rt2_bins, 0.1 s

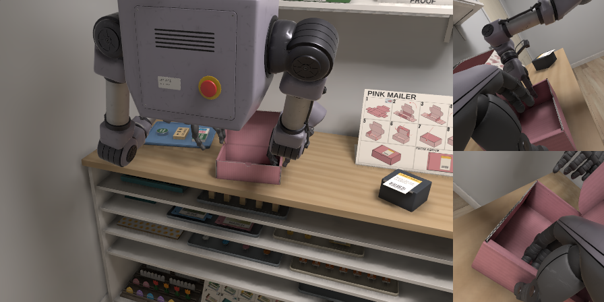R 494 -94 913, -5 -2 -100, -17 99 -1, 19, tips 15 29 124, 22 65 125, 5 60 125, -12 62 121, -32 67 109. L 417 143 989, -3 -44 -90, -28 87 -41, 57, tips 15 -11 124, 24 -82 126, 5 -83 125, -14 -83 121, -36 -83 110. Base. Camera -786 -328 1593, 85 29 -44, 33 -94 1

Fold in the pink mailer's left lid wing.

0 126 125 136 143 131 129 187 128 128 128 128 128 128 128 128 128 128 128 128 128 128 128 128 123 121 141 120 118 98 128 128 128 128 126 128 128 128 128 128 126 128 128 128 128 128 128 128
